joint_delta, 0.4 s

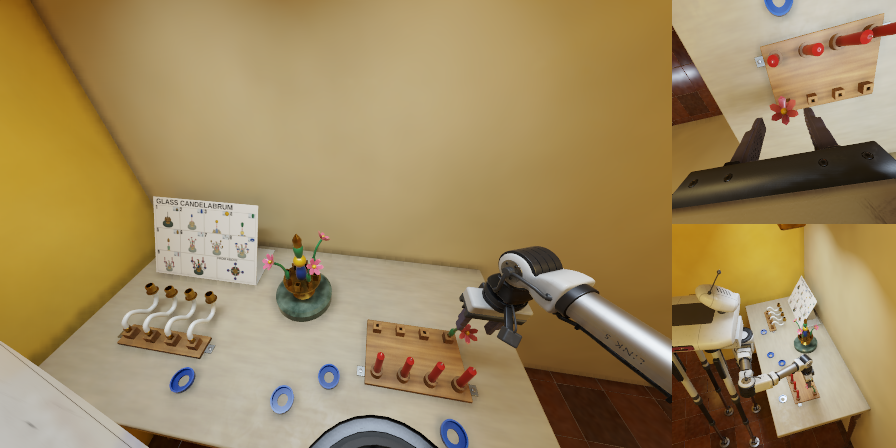R joints 87 102 -92 122 -81 79 21, 620 -172 970, 5 2 -100, -23 97 1, 54. Torso joints 681. Base. Camera 250 32 1485, 73 29 -62, 37 -93 0

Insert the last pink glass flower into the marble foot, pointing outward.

R495486473501473485503500 B500500500
